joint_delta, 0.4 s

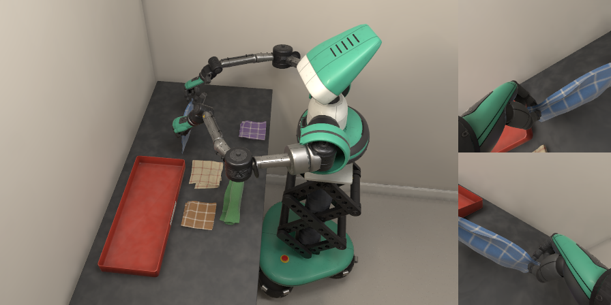R joints 80 48 -73 84 66 -56 36, 640 -197 983, 2 18 -98, 100 9 4, 0, tips 16 39 123, 17 55 124, 7 45 63, -10 43 56, -22 42 51. L joints 94 27 -93 86 55 -64 77, 618 22 986, 5 -17 -98, -99 -10 -4, 0, tips 16 -40 123, 17 -55 124, 6 -45 63, -10 -43 56, -22 -42 51. Torso joints 279. Base. Camera 150 1208 2229, 15 -66 -74, -98 -21 0

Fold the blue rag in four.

R500499500499501500499500t500509497i502490496m500499500r500500500l501499501 L500500500499501500499500t501489496i502510496m500500500r500501500l500500500 B500500500
